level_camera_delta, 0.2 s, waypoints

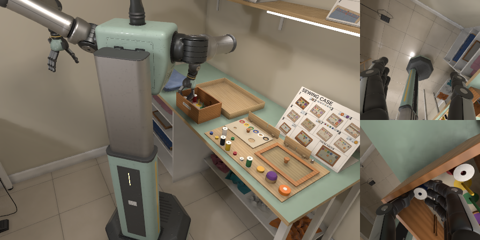R 52 843 1521, -23 97 -1, 97 23 3, 24, tips 0 -21 145, 23 16 146, 0 21 147, -23 16 146. L -637 548 1343, 0 100 0, 65 -1 76, 126, tips 0 76 145, 23 -74 147, 0 -74 147, -23 -74 147. Base. Camera 917, 1 56 83, 100 -2 0

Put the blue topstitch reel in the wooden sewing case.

R500508501500500509485t500504499i500500500m500495499r500500500 L500500500 B500500500
